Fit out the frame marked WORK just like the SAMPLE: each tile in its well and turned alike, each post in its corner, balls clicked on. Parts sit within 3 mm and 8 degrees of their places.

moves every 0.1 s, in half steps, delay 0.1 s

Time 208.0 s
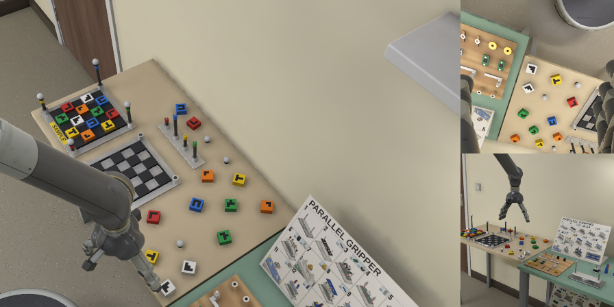C553 R452783384500600500419500559152t500408676i530590678m500590678r470590678e384643375

hold
B505500496
B517500486
B532499472
R504502504 B545498461
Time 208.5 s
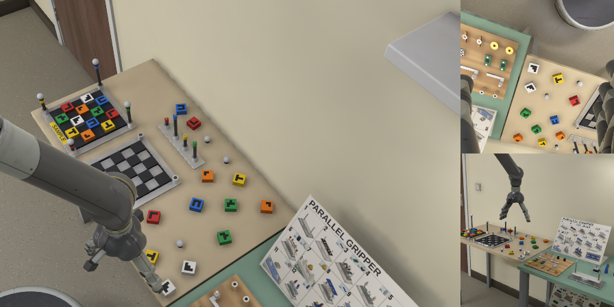C553 R454783383500600500420500561152t500408676i530590678m500590678r470590678e386643376

B552498456
B553498457
B548498459
B537499468
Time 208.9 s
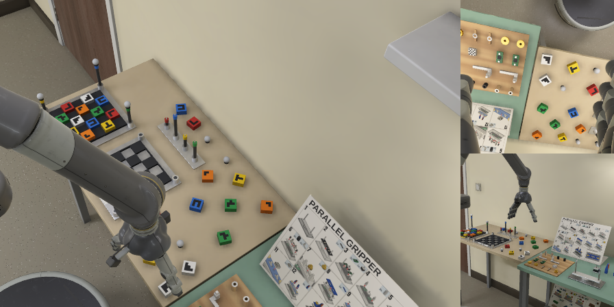C553 R467783384500600500429500570152t500408676i530590678m500590678r470590678e398643385

B522499481
hold
R495498498
hold
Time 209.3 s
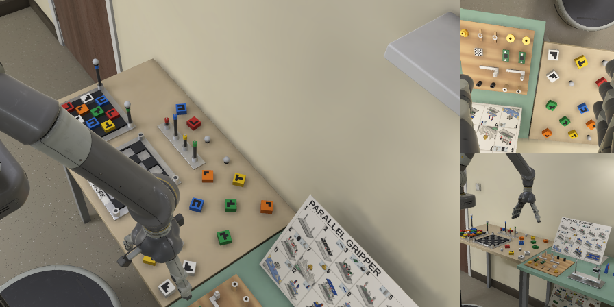C553 R473783383500600500433500575152t500408676i530590678m500590678r470590678e405643389

hold
hold
hold
hold
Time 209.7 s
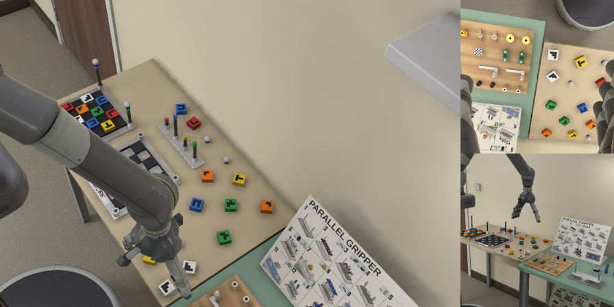C553 R473783383500600500433500575152t500408676i530590678m500590678r470590678e405643389

hold
hold
hold
hold
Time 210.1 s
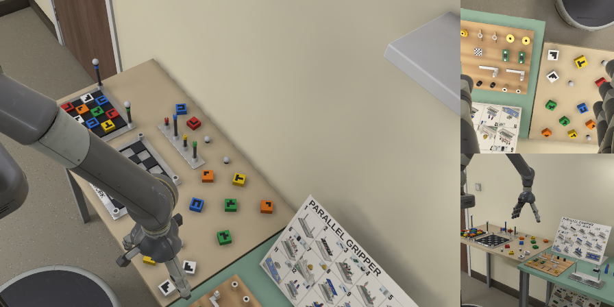C553 R473783383500600500433500575152t500408676i530590678m500590678r470590678e405643389

R500498500e495504503
Re493506504
Re491508504
Re489510505
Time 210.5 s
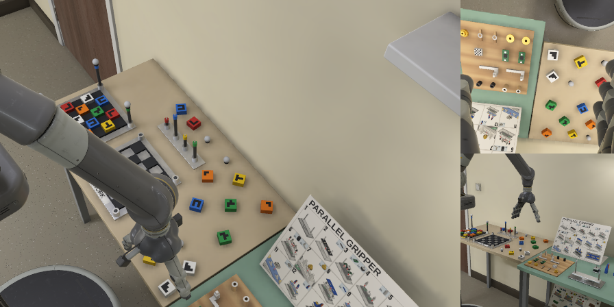C553 R473783383500600500433500575152t500408676i530590678m500590678r470590678e404644389

Re487512506
Re486514507
Re485518510
Re483520511
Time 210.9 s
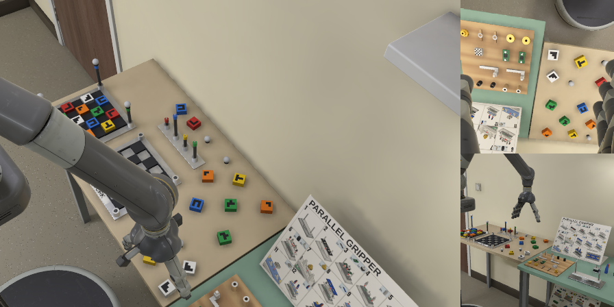C553 R473783383500600500433500575152t500408676i530590678m500590678r470590678e401646391

R500498500e481522512
Re481524512
Re481526512
Re481528512
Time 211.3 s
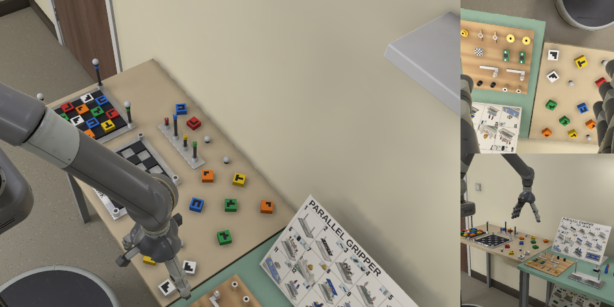C553 R473783383500600500433500575152t500408676i530590678m500590678r470590678e397651393

Re480528514
Re480530514
Re482532513
Re482532513
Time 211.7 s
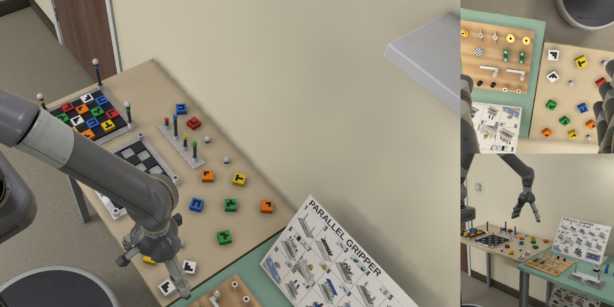C553 R473783383500600500433500575152t500408676i530590678m500590678r470590678e393657396

Re483532515
Re485532514
Re484532513
Re486534512
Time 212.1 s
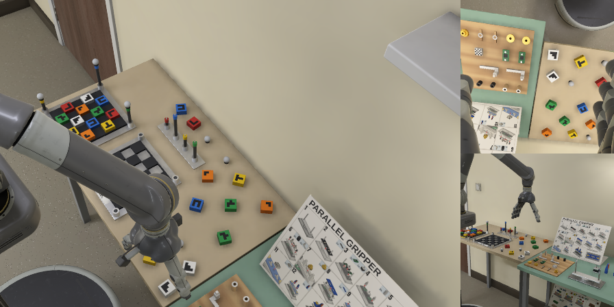C553 R473783383500600500433500575152t500408676i530590678m500590678r470590678e389664400

Re486534512
Re486534512
Re487534511
Re487534511
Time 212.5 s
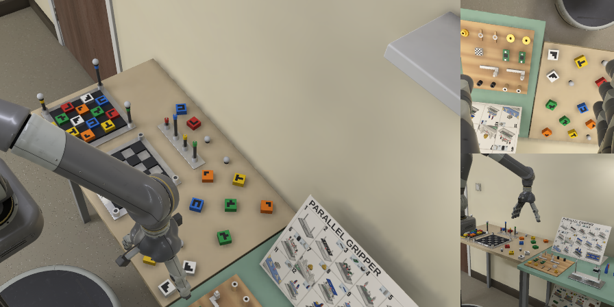C553 R473783383500600500433500575152t500408676i530590678m500590678r470590678e385671402

Re489536510
Re489536510
Re489536510
R500500500e491536509
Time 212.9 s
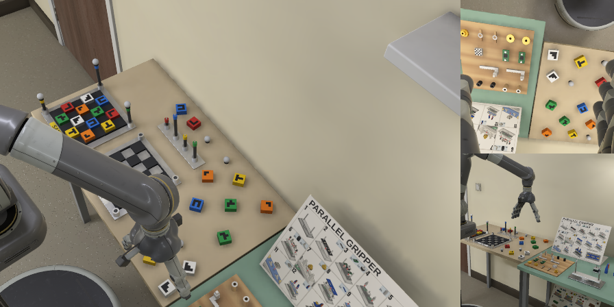C553 R473783383500600500433500575152t500408676i530590678m500590678r470590678e383679405

R500502500e493532508
Re496526504
Re497520504
Re497516504
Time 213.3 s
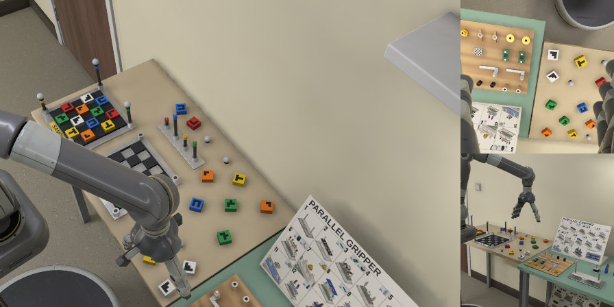C553 R473783383500600500433500575152t500408676i530590678m500590678r470590678e381686407

hold
R500502500e498510501
Re498510501
hold
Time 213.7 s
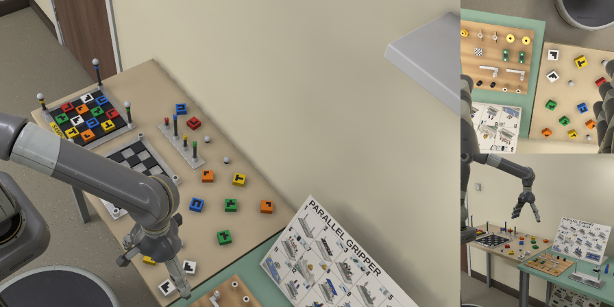C553 R473783383500600500433500575152t500408676i530590678m500590678r470590678e380689407

hold
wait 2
Ri500504498r500504498
Ri500515493r500515493
Ri500524487r500524487
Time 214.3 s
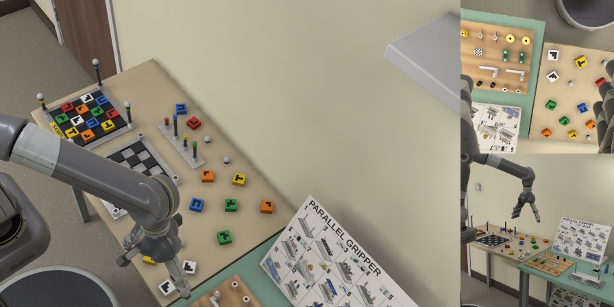C553 R473783383500600500433500575152t500408676i530590678m500590678r470590678e380689407

Ri500528483r500528483
Ri500521485r500521485
hold
hold
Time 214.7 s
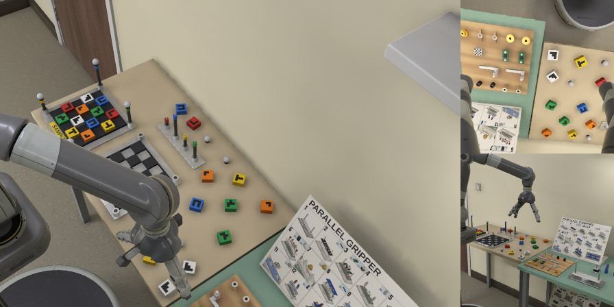C553 R473783383500600500433500575152t500407676i530620661m500590678r470620661e380689407

Ri500502498r500502498
Rt500503500m500498500
R495498512500498500500t500511500m500489500
R490498530498494501500t500512500m500488500
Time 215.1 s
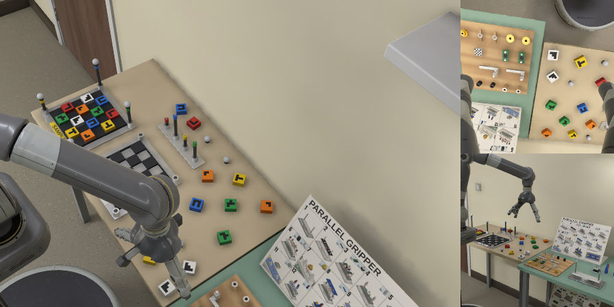C553 R473783383500600500433500575152t500409676i530624657m500589678r470624657e380689407

R480496559497488504500t500511499m500489499
R470494587496482504500t500508499m500490499
R463492606495476507500t500507500m500489500
R459492614495472507500t500506500m500488500
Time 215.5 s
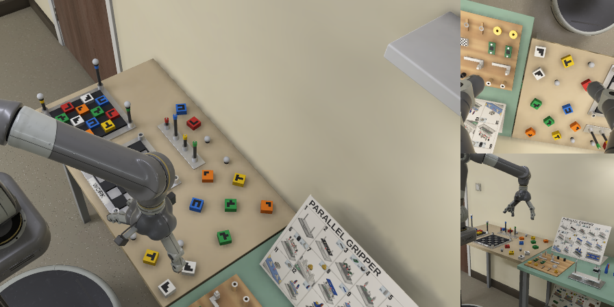C553 R467782398498600497426500567127t500423676i530624657m500573678r470624657e376688413

R458492617493468508500t500507500m500488500
R459492619493466508500t500507500m500488500
R459492619493466508500t500508500m500488500
R459492619491464509500t500508499m500488500
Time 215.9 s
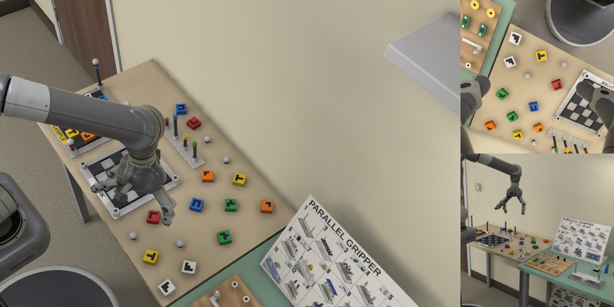C553 R458780424494599490412499547105t500430676i530625657m500558678r470625657e367687423

R459492619490462507500t500509500m500488500
R459492619489462505500t500509500m500488500
R458492617489462505500t500510500m500488500
R459494619489462505500t500510500m500490500
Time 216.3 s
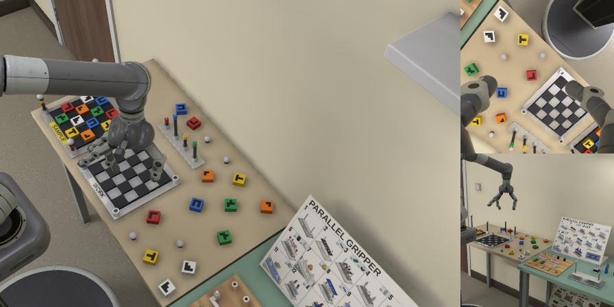C553 R449779450494598479402498519082t500439676i530625657m500544678r470625657e364687426

R459494619488462504500t500510500m500495500
R456494618489462501500t500510500m500496500
R456494614489464501500t500511500m500498500e573510495
R459494610491468500500t500512500
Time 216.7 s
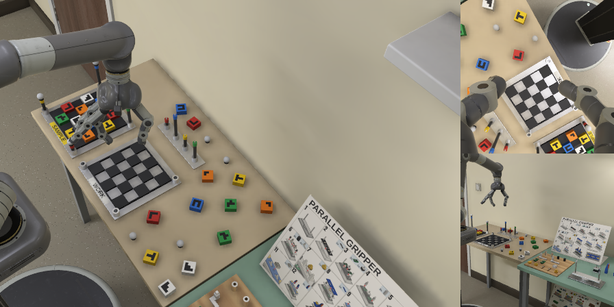C553 R439777476500595469400497490063t500450676i530625657m500537678r470625657e372687426

R465494605492470502500t500501500m500497500
R462494606491472500500t500506499i500497503m500488498r500497503
R461494605493474499500t500505500i500501500m500501500r500501500e579534555
R463494601495478498500t500509499i500498502m500492498r500498502e566536565
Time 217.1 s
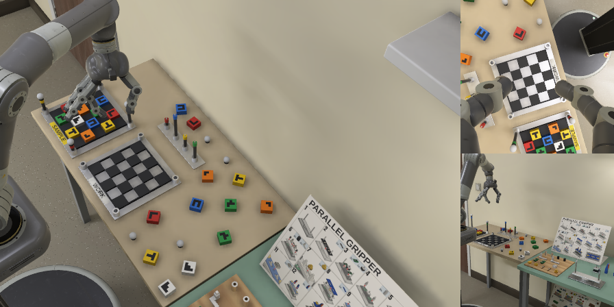C553 R430775499508593463405496469049t500457676i530624658m500530677r470624658e392692431

R470496587495482498500t500504500i500501499m500506501r500501499e551536566
R478498563497486499500e530526552
R485498537499492498500e513514530
R495498512e502506513
